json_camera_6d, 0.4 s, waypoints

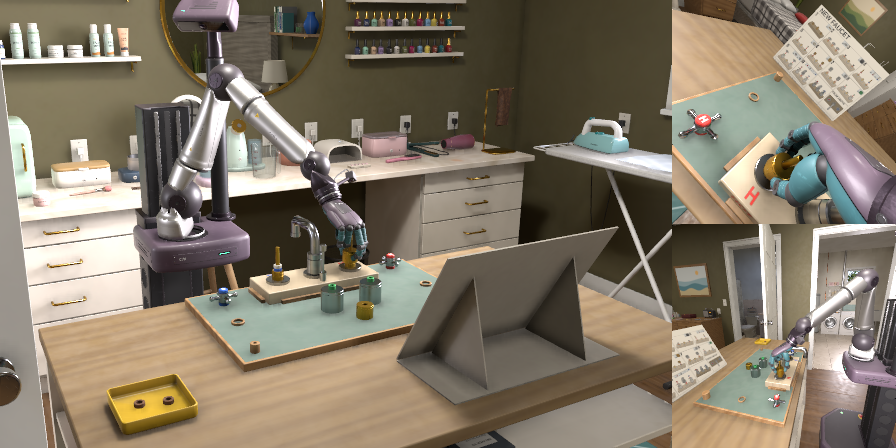R 36 73 1826, 0 96 30, 69 22 -69, 30, tips 14 24 124, 25 68 126, 6 68 125, -10 42 56, -22 42 51. Base. Camera 674, 1 -96 -28
{"arm": {"position": [0.036, 0.073, 1.826], "rotation": [0.726, -0.201, 0.658, 0.688, 0.216, -0.693], "gripper": 0.030, "thumb": [0.014, 0.024, 0.124], "index": [0.025, 0.068, 0.126], "middle": [0.006, 0.068, 0.125], "ring": [-0.010, 0.042, 0.056], "little": [-0.022, 0.042, 0.051]}, "base": [0.000, 0.000, 0.000]}

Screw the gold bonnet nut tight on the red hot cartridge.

{"arm": {"position": [0.036, 0.073, 1.827], "rotation": [0.990, 0.046, -0.135, -0.143, 0.277, -0.950], "gripper": 0.015, "thumb": [0.017, 0.043, 0.119], "index": [0.023, 0.056, 0.123], "middle": [0.006, 0.059, 0.122], "ring": [-0.010, 0.042, 0.057], "little": [-0.021, 0.041, 0.052]}, "base": [0.000, 0.000, 0.000]}
